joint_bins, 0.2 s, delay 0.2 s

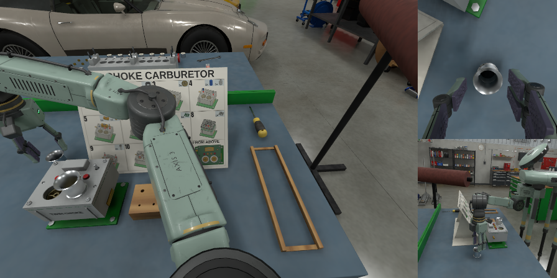R joints -30 102 -80 70 98 -104 59, 478 552 942, 0 0 -100, -68 73 0, 58. Torso joints 603. Base. Head 13 45. Camera 236 18 1335, 69 15 -70, 22 -98 0

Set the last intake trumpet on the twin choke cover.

128 127 127 127 127 129 127 123 128 128 128 128 128 128
